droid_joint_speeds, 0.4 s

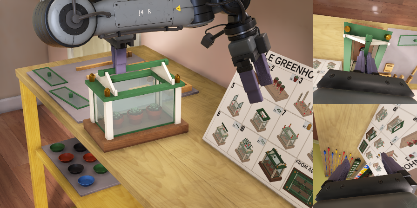R joints -13 20 -15 113 22 -81 34, 406 -304 261, 32 -22 -92, 56 83 0, 94. L joints -11 25 -66 116 11 -88 73, 137 37 203, 0 0 -100, -27 96 0, 9. Torso joints 727. Base. Camera -17 -1251 688, 18 89 -42, 98 -20 0

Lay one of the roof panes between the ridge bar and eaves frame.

[0.00, 0.00, 0.00, 0.00, 0.00, 0.00, 0.00, 0.00, 0.00, 0.00, 0.00, 0.00, 0.00, 0.00, 0.00, 0.77, 0.000, 0.000, 0.000, 0.000]
